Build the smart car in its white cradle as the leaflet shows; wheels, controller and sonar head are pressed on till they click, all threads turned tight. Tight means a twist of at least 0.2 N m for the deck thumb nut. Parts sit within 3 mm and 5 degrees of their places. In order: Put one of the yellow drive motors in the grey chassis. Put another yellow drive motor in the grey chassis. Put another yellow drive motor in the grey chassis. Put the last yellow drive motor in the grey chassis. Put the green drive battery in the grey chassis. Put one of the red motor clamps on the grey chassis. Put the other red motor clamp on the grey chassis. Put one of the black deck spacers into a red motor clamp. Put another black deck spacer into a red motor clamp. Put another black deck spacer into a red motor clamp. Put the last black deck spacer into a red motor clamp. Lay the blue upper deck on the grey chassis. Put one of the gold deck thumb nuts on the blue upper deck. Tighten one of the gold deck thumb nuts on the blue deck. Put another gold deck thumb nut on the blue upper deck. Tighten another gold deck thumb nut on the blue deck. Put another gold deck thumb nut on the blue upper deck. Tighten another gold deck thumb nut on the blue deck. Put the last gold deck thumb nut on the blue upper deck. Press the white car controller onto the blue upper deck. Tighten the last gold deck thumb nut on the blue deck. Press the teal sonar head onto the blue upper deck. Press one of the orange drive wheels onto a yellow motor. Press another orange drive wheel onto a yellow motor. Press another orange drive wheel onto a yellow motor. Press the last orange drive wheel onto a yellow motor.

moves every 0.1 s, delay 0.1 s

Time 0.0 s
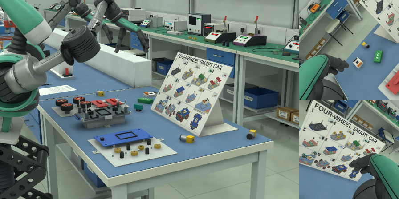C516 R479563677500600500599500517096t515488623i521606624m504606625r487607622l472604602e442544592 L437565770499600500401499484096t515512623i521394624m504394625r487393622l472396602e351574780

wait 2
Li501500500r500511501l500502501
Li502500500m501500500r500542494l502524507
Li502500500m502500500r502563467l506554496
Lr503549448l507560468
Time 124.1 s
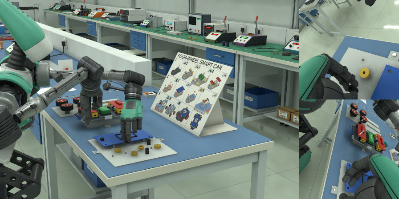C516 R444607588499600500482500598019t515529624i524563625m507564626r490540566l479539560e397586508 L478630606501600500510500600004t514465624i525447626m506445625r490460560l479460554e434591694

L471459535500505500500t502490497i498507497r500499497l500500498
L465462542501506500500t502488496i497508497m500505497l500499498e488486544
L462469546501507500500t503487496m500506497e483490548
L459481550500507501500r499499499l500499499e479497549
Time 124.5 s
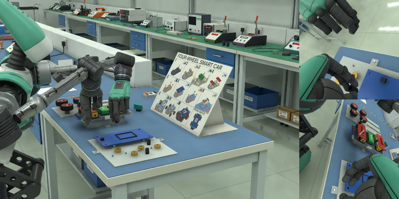C516 R444607588499600500482500598019t515529624i524563625m507564626r490540566l479539560e397587508 L468616618502600500516500599004t514465624i524447626m506446625r490459558l479460552e431586709

L457489553500507501500m500505498l500499499e474503550
L456492554500507501500t502487496i498509497r500499499e469505549
L456490553501507501500e466505546
L458485551501507502500e465501540
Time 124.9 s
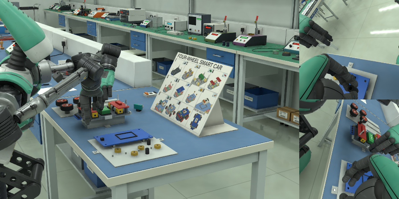C516 R444607588499600500482500598019t515529624i524563625m507564626r490540566l479539560e397587508 L449610641502600499526500597004t515465624i524447626m506446625r490458556l478458551e421586730

L461485547501506502500r499498499e466500534
L470492536501505501500e470501527
L479503525
L489510513500502501500
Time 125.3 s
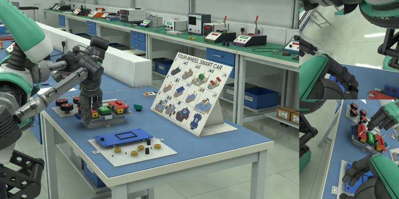C516 R444607588499600500482500598019t515529624i524563625m507564626r490540566l479539560e398587508 L435605658501600499533500594004t514465624i524447626m506445625r490457555l478458551e407587744

L496511505t503491497i498506497m500504498
L500507500
L500503499
Lm499503499
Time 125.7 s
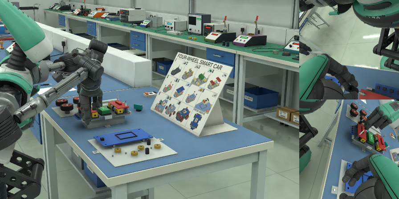C516 R444607588499600500482500598019t515529624i524563625m507564626r490540566l479539560e398587508 L434609660500600499534501594004t515466624i524446626m507446625r489457555l478458551e404589747

hold
hold
hold
hold
hold
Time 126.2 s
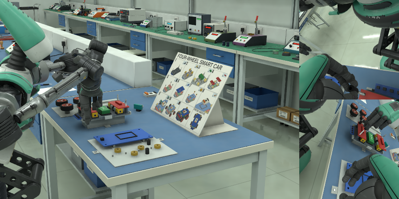C516 R444607588499600500482500598019t515529624i524563625m507564626r490540566l479539560e398587508 L434609660500600499534500594004t515465624i524446626m506446625r489457555l478458551e404589747

L500500500
hold
Lt501490497i498508497m500504498
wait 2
R508503501500502500500t500494500i500506500m500506500 L500500500499500502500
R519507502500506500500t500492500i500509500m500509500 L501501501498500503500t502491498i498507498
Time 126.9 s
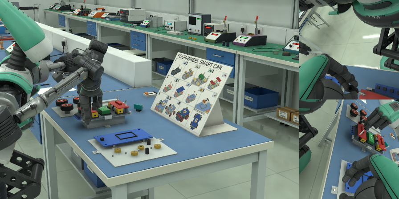C516 R444607588499600500482500598019t515529624i524563625m507564626r490540566l479539560e398587508 L434609660500600499534500594004t514465624i524447626m506446625r489457555l478458551e404589747

R536513504500511500500t500493500m500507500 L502502501497500504500
R550518506500515500500 L502503501497500504500
R559521507500517499500 L501503501m500503499
R562523507500519499500 L500504500499500501500
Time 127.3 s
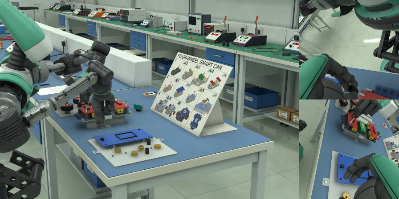C516 R456612589498600500495500600036t515522624i524572625m507572626r490540566l479539560e404589510 L434610660495600496534505594004t514466624i524447626m506446625r489457555l478458551e404591747

R563523507500520499500e530508516 L499504500
R562524507500519499500e529507517 L499504500
R555523506500517499500 L500503500
R544524504500513499500 L500503500
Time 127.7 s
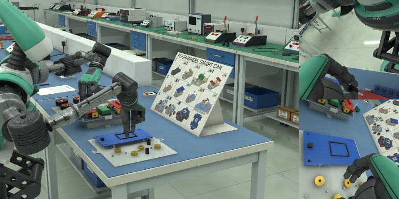C516 R481622591498600500521501598036t515521624i524572625m507572626r490540566l479539560e417592516 L434611660495600495534506594004t514466624i524447626m506446625r489457555l478458551e403591748

R527519502500508498500
R513513501500504498500
R504506501
hold
